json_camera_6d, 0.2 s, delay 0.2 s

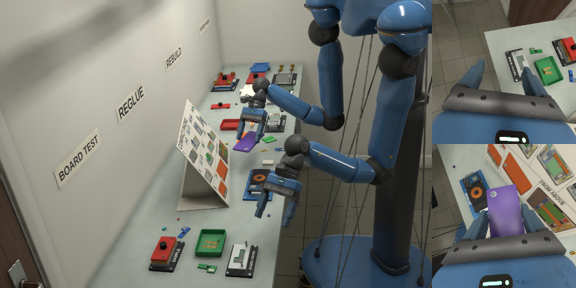R 129 -23 1766, -25 95 -16, -86 -15 49, 71. L 162 214 1271, -35 93 -14, -79 -20 58, 80. Base. Camera 937, -12 -88 -46
{"right": {"position": [0.129, -0.023, 1.766], "rotation": [-0.445, -0.261, -0.857, -0.859, -0.148, 0.491], "gripper": 0.071}, "left": {"position": [0.162, 0.214, 1.271], "rotation": [-0.511, -0.314, -0.800, -0.787, -0.203, 0.582], "gripper": 0.080}, "base": [0.000, 0.000, 0.000]}

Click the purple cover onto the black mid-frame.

{"right": {"position": [0.153, 0.046, 1.692], "rotation": [-0.295, -0.263, -0.919, -0.948, -0.039, 0.316], "gripper": 0.067}, "left": {"position": [0.162, 0.214, 1.271], "rotation": [-0.511, -0.314, -0.800, -0.787, -0.204, 0.582], "gripper": 0.080}, "base": [0.000, 0.000, 0.000]}
